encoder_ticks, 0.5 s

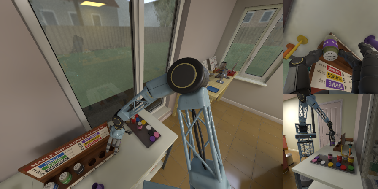R joints -15 36 44 119 -32 27 -100, 408 494 185, -3 24 -97, -100 1 3, 48, tips 0 -38 176, 30 94 176, 0 34 178, -30 94 176. Torso joints 706. Base. Camera 27 219 928, 81 14 -57, 17 -99 0
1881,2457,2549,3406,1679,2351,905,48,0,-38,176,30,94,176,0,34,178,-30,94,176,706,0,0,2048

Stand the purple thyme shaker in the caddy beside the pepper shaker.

1703,2478,2508,3341,1664,2367,1034,34,0,-18,171,30,94,176,0,5,169,-30,94,176,706,0,0,2048
